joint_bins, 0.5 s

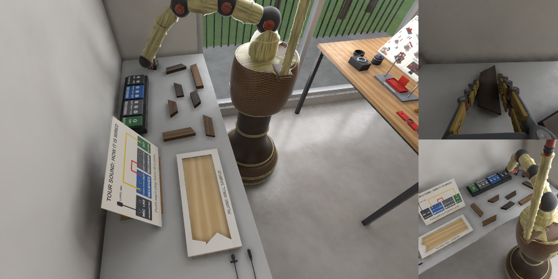R joints 16 72 12 64 -79 56 -43, 692 -418 31, -6 -83 -55, -100 3 6, 48. Torso joints 307. Base. Camera 528 1132 960, -11 -63 -77, -99 16 0

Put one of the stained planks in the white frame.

118 111 130 143 148 143 132 76 128 128 128 128
